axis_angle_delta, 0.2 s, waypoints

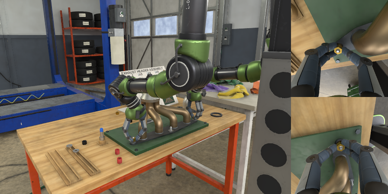R 407 -211 48, -10 1 -100, -99 6 10, 10, tips 0 -13 145, 12 13 146, -12 14 146. L 399 202 47, 4 9 -100, -41 -91 -9, 9, tips 0 13 145, 12 -15 146, -12 -13 146. Base. Camera -311 693 453, 76 -60 -25, -62 -78 -1

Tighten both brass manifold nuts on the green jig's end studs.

right position: -0.1 -0.1 0.0; rotation: 0.00 0.00 -1.00 20.7; gripper: 0.0; thumb: 0.0 1.0 -0.4; index: 0.0 -0.7 -0.3; middle: 0.0 -0.7 -0.3
left position: -0.1 0.1 0.0; rotation: 0.05 -0.04 -1.00 20.7; gripper: 0.0; thumb: 0.0 -1.4 -0.7; index: 0.0 1.2 -0.4; middle: 0.0 1.2 -0.5
base: 0.0 0.0 0.0
